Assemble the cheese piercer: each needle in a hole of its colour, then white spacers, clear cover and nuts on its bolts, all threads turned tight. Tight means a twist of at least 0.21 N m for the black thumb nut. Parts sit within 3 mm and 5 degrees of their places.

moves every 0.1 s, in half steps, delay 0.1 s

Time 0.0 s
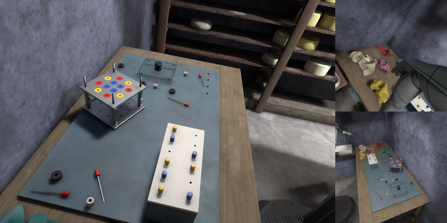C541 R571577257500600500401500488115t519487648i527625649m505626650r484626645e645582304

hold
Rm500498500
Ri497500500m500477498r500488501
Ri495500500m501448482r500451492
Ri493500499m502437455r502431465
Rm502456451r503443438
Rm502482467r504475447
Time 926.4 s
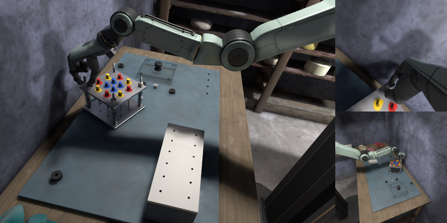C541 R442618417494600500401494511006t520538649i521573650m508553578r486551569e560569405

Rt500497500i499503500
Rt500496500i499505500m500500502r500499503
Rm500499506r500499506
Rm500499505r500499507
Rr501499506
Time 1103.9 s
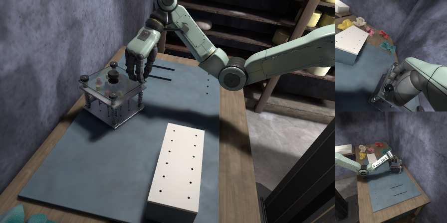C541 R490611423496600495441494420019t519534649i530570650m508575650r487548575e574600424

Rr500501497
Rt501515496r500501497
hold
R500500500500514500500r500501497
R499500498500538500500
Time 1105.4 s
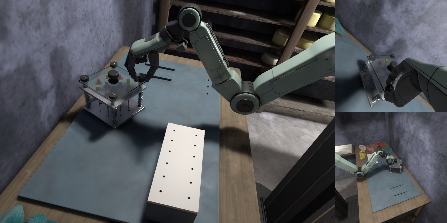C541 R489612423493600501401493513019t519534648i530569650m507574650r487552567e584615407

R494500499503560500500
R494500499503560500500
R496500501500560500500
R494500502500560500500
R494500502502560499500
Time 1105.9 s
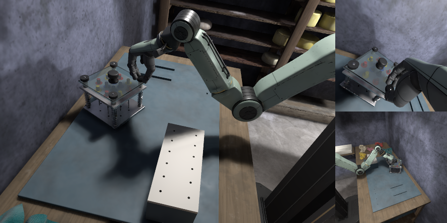C541 R489612424494600504425493565019t518534648i530569649m507574650r487552567e581614398

R494500502502560499500
R496500501502546499500t506523493
R496500501502522499500
hold
hold
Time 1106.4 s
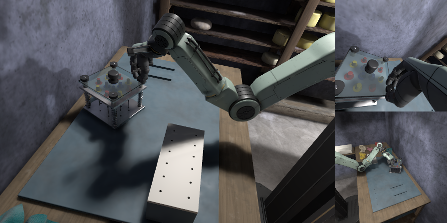C541 R489612424496600506460493591018t515534648i530568649m507575650r487552567e575609393

Rt506518495i499495498m500491496
Rt502506499i500498499m500497499
Rt500499500i500501500m500501500
hold
Rt501500500i500501500m500501500
Rt501500500i500502500m500501500
R500500500t501498500i500504500m500503500
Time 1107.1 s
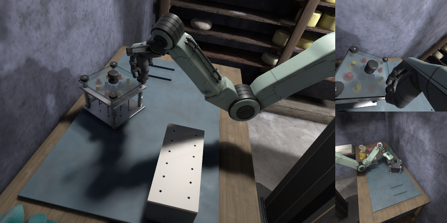C541 R488612424497600507460493591023t514531648i530569649m508577650r487552567e575609393

Rt503495500i500509501m500506500r500498503
Rt505492500i500514501m500508500r500497507
Rt504496500r500497508
Rt502500500i500507500r500499507
Rt501503500r500500505
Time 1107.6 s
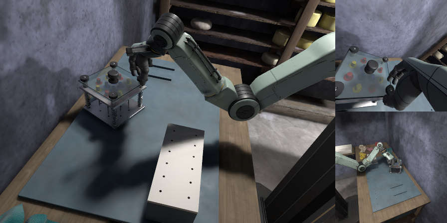C541 R488612424497600507460493591041t519524648i530584650m508585650r487549575e575609393

Rr500500503
hold
Rr500500501
hold
R500500500500496500500
R500500500500474500500
R502500499500452500500
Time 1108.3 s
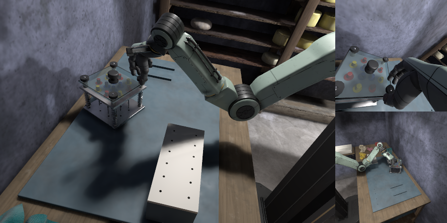C541 R488612424497600506459493591040t519527648i530585650m508586650r487549580e575609393

R503500498500442500500
R503500498500440500500
R503500500500440500500
R502500499498440501500
R502500499497440500500
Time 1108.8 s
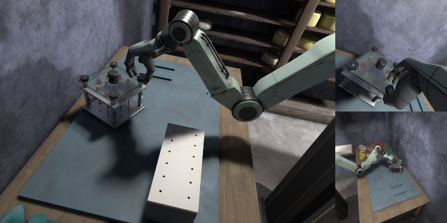C541 R489612423495600505419493558040t519527648i530585650m508586650r487549580e582614399

R503500500497440500500
R503498500498440501500
R503500500498440501500
R503500500498438501500
R503500500499438498500
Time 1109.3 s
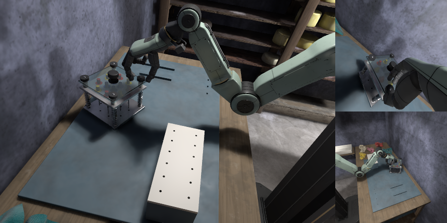C541 R489612423493600501400493504040t519527648i530585650m508586650r487549580e584615409

R501500502499440498500
R501498502497440500500
R504500502497440500500
R502500503499442498500
R501498502499442498500
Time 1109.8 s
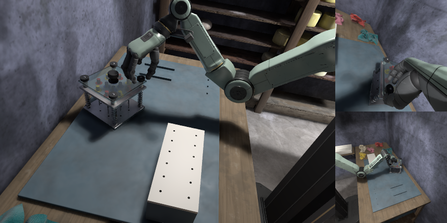C541 R490612423494600497415494447040t519527648i530585650m508586650r487549580e580608419

R501498502498444501500
R501500502498466501500
hold
hold
R502498499500500500500
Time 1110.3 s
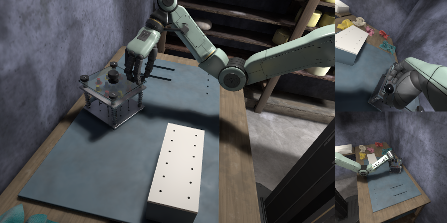C541 R490612423496600495441493420040t519527648i530585650m508586650r487549580e574601424

R500500500
Rt500502500i500497500m501496500
Rt500504500i500495500m501495500
Rm500495500
Rt500503501i500495500m500495500
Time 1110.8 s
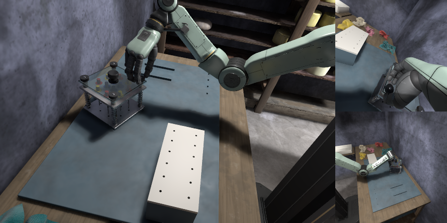C541 R490612423496600494441493420035t519529648i530583650m508582650r487549580e574601424

Rt500503501i500495500m500495500
Rt500504500i500495500m500495500
Rt500501500i500495500m500495500
Ri500495500m500494500
Ri500495500m500500499
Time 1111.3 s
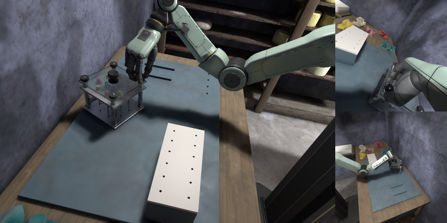C541 R490612423496600495441493420024t520532649i530575650m508575650r487549580e574601424

Ri500495500
Rt500507499i500498500m500496499
Rt501515497i499495498m499491498r500500497
Rt502519495i499492497m499490497r500500496
Rt501518495
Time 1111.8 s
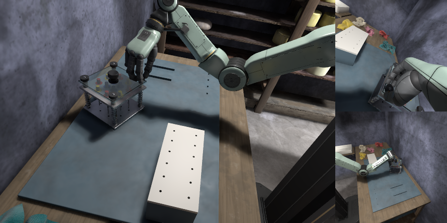C541 R490611423496600494441493420021t520532649i531571650m508574650r487549579e574600424

Rt501518495i499492497m500490496r500500497
Rm500489496r500500497
Ri498492497r500500497
Rr500501497
hold
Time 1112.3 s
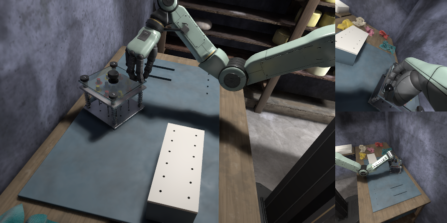C541 R490612423496600495441493420019t520533649i531570650m508573650r487549573e574601424

Rr500501497
R500500500500514500500
R499500498500536500500r500501497
R499500498500552500500
R497500500500558500500t503519495m499488495r500501498
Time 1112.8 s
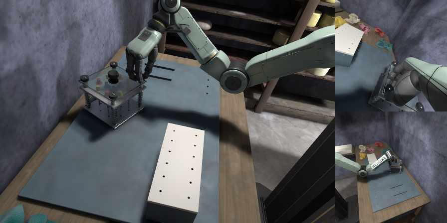C541 R490611423495600495431493428019t518533649i531570650m509574650r487550569e576603422

R496500498500558500500t505518495i499494498m499488495
R497500500502558499500t506521494i499494498m499487494
R496500501502560499500t507523494i499494498m498486494
R496500501500560500500t508525492i498493497m498484493
R496500501501558502500t509526492
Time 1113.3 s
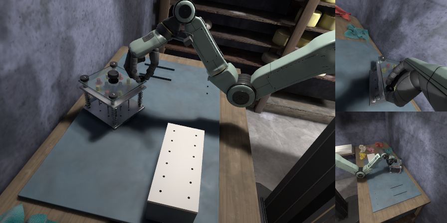C541 R490612423494600498403494476018t515533649i531568649m509574650r487551567e583612414

R496500501503558500500t510526493i499494498
R497500502502560499500t511526493
R495502504500560500500
R495502504500560500500t513526492m498483492
R497502502502560499500t514526492i499497499
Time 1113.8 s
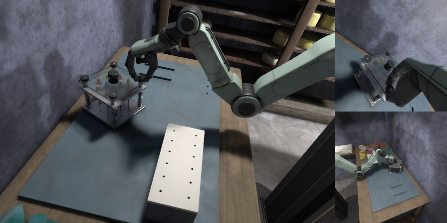C541 R489611423493600502405493531018t513533649i530565648m509574651r487551567e584615404

R497500502502546499500
R497500502502522499500t517526493m498482492
hold
Rt520526492
R497502502500502500500
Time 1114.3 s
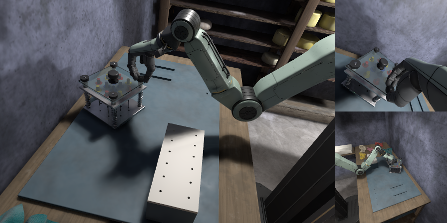C541 R489611423494600504419493558017t511534648i531565648m508574651r487551567e582614399

hold
R498500501
R497502502500512500500
R497502502500532500500
R497500502500544497500
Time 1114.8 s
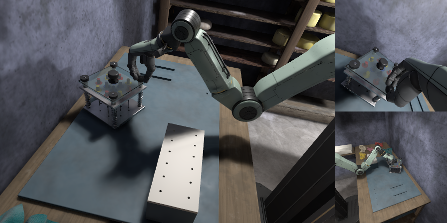C541 R489611423494600504421493561017t512533648i531565648m508574651r487551567e582614399

R495502504500548497500
R498502504502548499500m499481490
R502502503500548500500t494517495i499496499m500485494
R507500502499536498500
R509500498500516497500
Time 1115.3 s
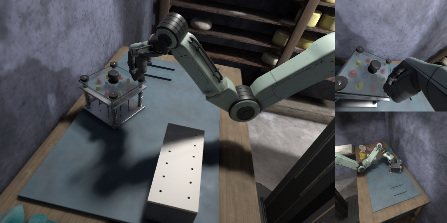C541 R487612424495600506454492588000t531550644i530565648m508571649r487551567e576610394

Rt492510496i499493497m499486494
Rt492511496i499492497
hold
Rt493507497i499495498m498488495r500500501
Rt491495501i500506501m499499498r500498506
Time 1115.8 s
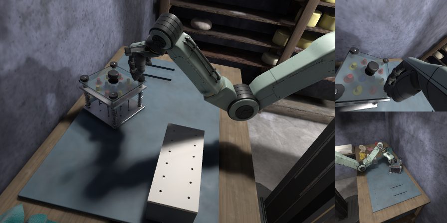C541 R487611424496600507460492591000t530550645i530564648m509571650r487551567e574608393

Rt490481503i502518501m500511499r500498510
Rt489476504i501516501m500514499r500500508
Rt487473504i500515501m499514500r500499507
Rt487475502m499507500
Rt494490500
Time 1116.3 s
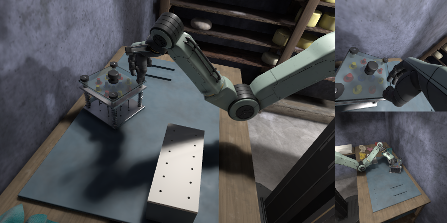C541 R488611424496600507460492592035t521529649i531582650m509585650r487549578e575609393

R497502500499500498500t501501500
Rt503506500
hold
hold
hold
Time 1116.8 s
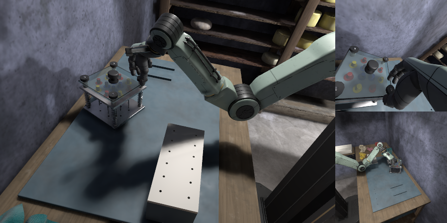C541 R488612424497600506460493592043t519525649i531586650m508587650r487548580e574608393

hold
hold
R502488499
R502468499
R498450501500494500500
R497438502500484500500
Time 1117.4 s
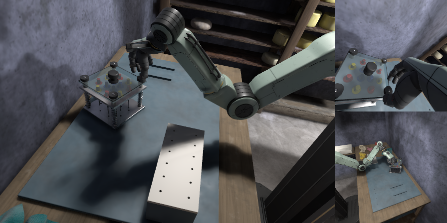C541 R488607424497600506460493591042t519525649i531586650m508587650r487548580e573607393

R493434508500470500500
R485438514500454500500
R479450518500444500500
R477466522500440500500
R472478523498438501500
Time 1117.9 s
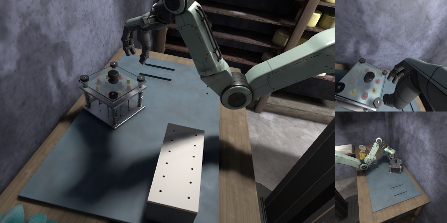C541 R484591427495600505428493569042t519525649i531586650m508587650r487548580e568602399

R472486523498438501500
R471494524498438501500
R469502526498440501500
R470508527498440501500
R471510524498440501500
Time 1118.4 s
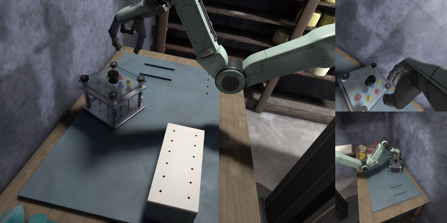C541 R476589433494600502402494516042t519525649i531586650m508587650r487548580e567597413

R471514524498440501500
R471516524498442501500
R472520523497444500500
R476522521497446500500
R479520518498452501500
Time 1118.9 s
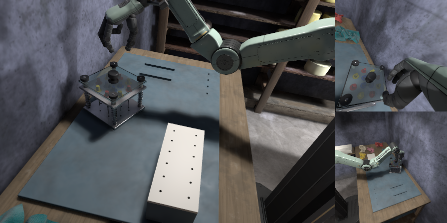C541 R468593440495600498408494461042t519525649i531586650m508587650r487548580e563586427

R482520513498458501500
R484518512498462501500
R487516510498468501500
R490516507501470502500
R492516506501472502500
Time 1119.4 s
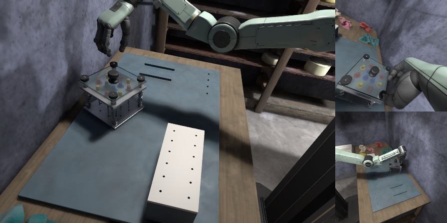C541 R464598443496600495429493430042t519525649i531586650m508587650r487548580e558570434

R495516506500476500500
R498512504500484500500
hold
hold
hold
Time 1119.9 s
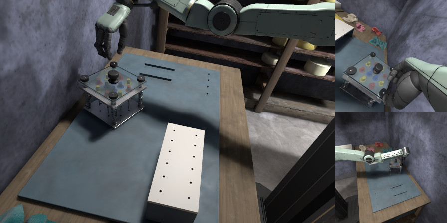C541 R463601444496600495441494420042t519525649i531586650m508587650r487548580e555557436

R500502500
R500514500
R499528498
R499538498
R500538500498500501500
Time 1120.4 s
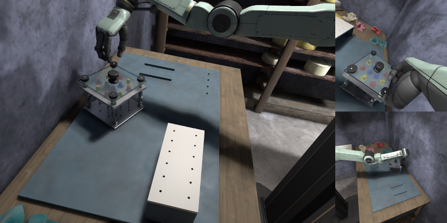C541 R462605444496600495441494420042t519525649i531586650m508587650r487548580e555558436

R500532500
R500522500500500500500
R500510500
hold
hold
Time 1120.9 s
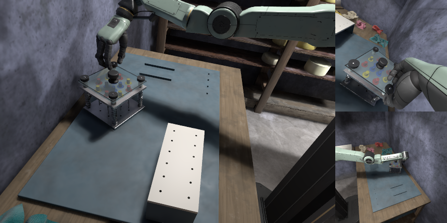C541 R462612444496600494441493420042t519525649i531586650m508587650r487548580e555559436

Rt500501500i500497500m500499500
Rt500505500i500494500m500496500
Ri500494500m500496500
Rt500505500i500494500m500496500
Rt500504500i500494500m500496500
Rt500504500i500494500m500496500
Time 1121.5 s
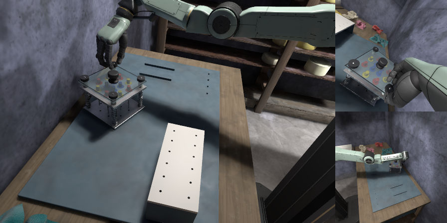C541 R462612444496600494441493420032t519530649i531579650m508583650r487548580e555559436

Rt500499500i500494500m500496500
Rt500499500i500494500m500496501
Ri500494500m500496501
Ri500493500m500495500
Ri500499499m500494499
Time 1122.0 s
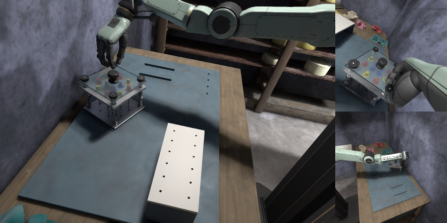C541 R462612444496600494441493420024t519531649i531570651m508577650r487548580e555559436

Rt500502500i499498499m500499499
Rt501511498i498493498m500496498r500500498
Rt502519496i498489497m500493497r500500496
Rm500492497
Rt502518496i498489496m500491497r500500496
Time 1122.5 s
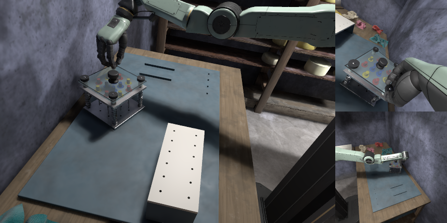C541 R462612444496600494441493420019t519532649i531568651m508574650r487548578e555559436

Rr500500497
Rr500500497
Rr500501497
hold
Rr500501497
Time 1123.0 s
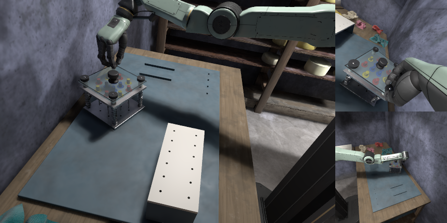C541 R462612444496600494441493420019t519533649i531568651m509574650r487549572e555559436

R500500500500510500500
R500500500500520500500r500501497
R500500500500524500500t502518495i497489496m499490496
R500500500500524500500t502521494i497488496r500501498
R500500500500530500500t502517495i498489496m499491496r500502499
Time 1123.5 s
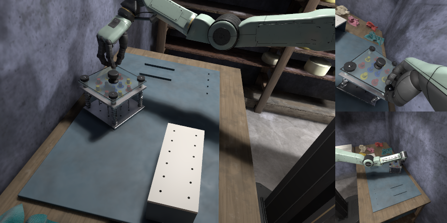C541 R462612444495600495431493428019t519533649i531568651m509574650r487550568e558569434

R499500498500542500500
R499500498500550500500t502518495
R499500498500552500500t503521494i497489496m499490496
R498500497500554500500t504523493i497488495m499489495
R498500497500556500500t504524493i497487495m499488495
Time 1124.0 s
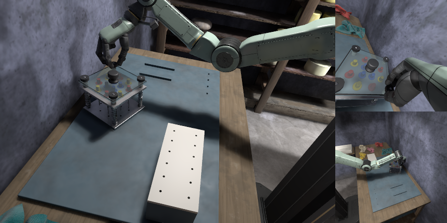C541 R462612444494600497408493461018t518533649i532567650m508574650r487552567e565586428

R496500498501556502500m500488495
R496500498503556500500
R496500498502556499500
R496500498500556500500
R496500498500556500500
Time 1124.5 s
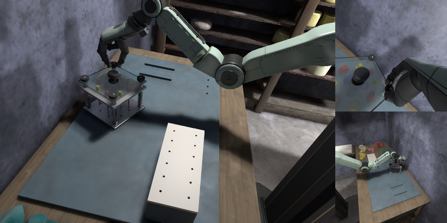C541 R461612444493600501401493514018t518533649i532566650m508573650r487552567e568596419

R496500498502556499500
R496500498502556499500
R494500499502556499500
R494500499502556499500t506525493
R494500499502556499500
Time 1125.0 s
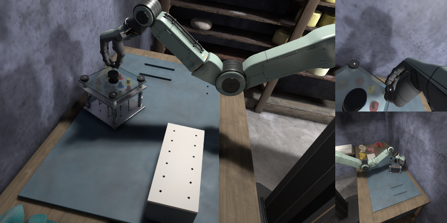C541 R461612444494600504423493563018t517532649i532565650m508573650r487552567e565596410

R494500499502558499500
R494500499502558499500
R494500499502556499500
R496500501502554499500t511525493i497490497
R496500501502552499500
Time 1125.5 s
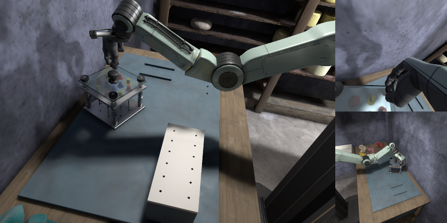C541 R461612445497600507466493594017t513533648i532564650m508574650r487552567e557586403

R497500502500544500500t514526492i497491496
R497500502499534498500
R497500502499532498500t516526492m499486494
R501500502499526498500t510522493i498494497
R503498500500514500500t506521494
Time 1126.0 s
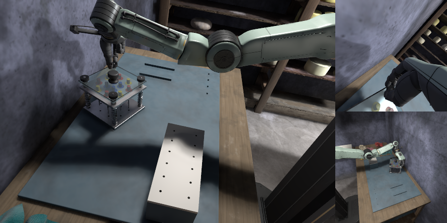C541 R460612445500600507505493600013t521535648i531561648m509575650r487552567e548568401

Rt506522493m498485493
Ri498496498
Rt506522493i498496499
Rt504514496i499497499m500491496
Rt501502500i500499500m500498500
Rt500499500i501500499m501500500
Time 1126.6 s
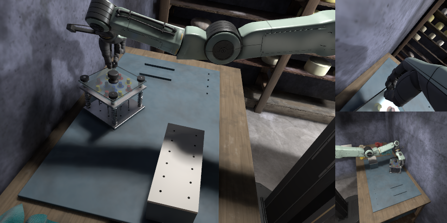C541 R460612445500600507510493599014t520535648i530561649m508575650r487552567e546563401

Rm500501500
Rt501500500i500501500
Rt501500500i500502500m500501500
Rt501497499i500505500m500504499
Rt500493500i500514501m500507499r500498505
Rt499490500i501519500m500508499r500498506
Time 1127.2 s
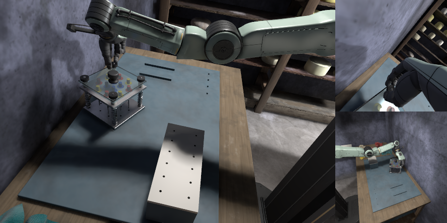C541 R460612445500600507511493599019t521532648i531564648m509578650r487552567e546563401

Rt499494500i499523500r500499506
Rt499498500i500511501r500499506
Rt500502500r500499506
Ri500498501r500498504
Rr500499502
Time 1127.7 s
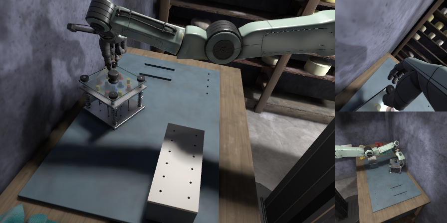C541 R460612445500600507511493599043t520525648i531587650m509586649r487549577e547563401

hold
Rr500500501
R499500498500496500500
R499500498500484500500
R502500499500474500500
R503502500500470500500
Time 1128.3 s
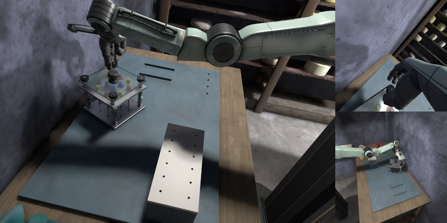C541 R460612445500600507505493600041t520526648i531586650m509586649r487548580e548567401

R502502499500466500500
R500500497500456500500
R500500497500448500500
R502500499500444500500
R503500500500444500500
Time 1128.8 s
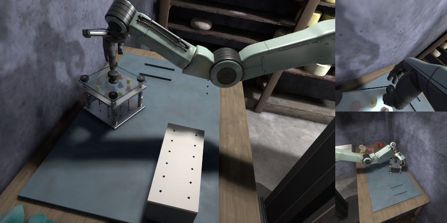C541 R460612444498600507467493594041t520526648i531586650m509586649r487548580e556585403

R502500499500442500500
R502500499498442501500
R502500499498444501500
R503502500500444500500
R503502500500442500500
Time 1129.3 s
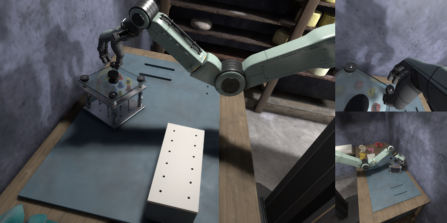C541 R461612444494600505423492563041t520526648i531586650m509586649r487548580e565596409

R503500500497442500500
R503500500497444500500
R501500502497444500500
R501500502497442500500
R503500500497442500500
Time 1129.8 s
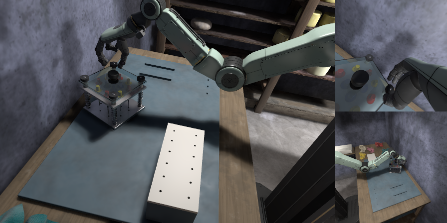C541 R461612444493600502401493513041t520526648i531586650m509586649r487548580e568596418

R503500500497444500500
R503500500500444500500
R504500502500444500500
R502500503497444500500
R501498502497448500500
